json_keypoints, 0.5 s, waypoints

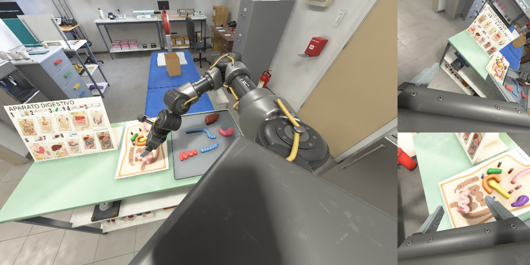R 526 -184 980, 50 41 -76, 64 -77 0, 97. L 375 432 1214, 72 -30 -63, -13 -95 29, 110. Base. Head -50 49. Camera 100 -60 1488, 42 -51 -75, -77 -64 0
{"right": {"points": [466.3, -233.0, 1071.7, 489.1, -138.6, 980.0, 563.7, -229.2, 980.4]}, "left": {"points": [289.5, 467.4, 1289.5, 366.6, 370.3, 1232.6, 384.1, 493.4, 1194.7]}, "base": [0.0, 0.0, 0.000], "head": [-0.875, 0.849]}

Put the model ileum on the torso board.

{"right": {"points": [433.0, -206.4, 995.4, 504.6, -126.7, 926.4, 540.2, -204.7, 926.5]}, "base": [0.0, -0.1, 0.000]}
